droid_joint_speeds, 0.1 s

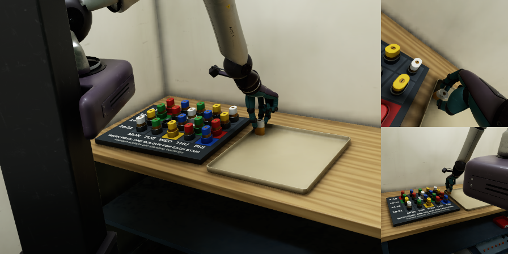R joints 46 73 12 84 4 -12 -23, 550 -320 46, 0 0 -100, 89 -45 0, 28, tips 15 26 125, 24 68 126, 6 68 126, -10 40 66, -21 39 59. Torso joints 913. Camera -842 -457 629, 90 22 -39, 20 -98 -9

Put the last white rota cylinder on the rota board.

[0.00, 0.00, 0.00, 0.00, 0.00, 0.00, 0.00, 0.79, -0.002, 0.059, 0.000, 0.000, -0.060, 0.000, 0.000, -0.046, 0.000, 0.000, 0.000, 0.000, 0.000, 0.000, 0.000, 0.000]
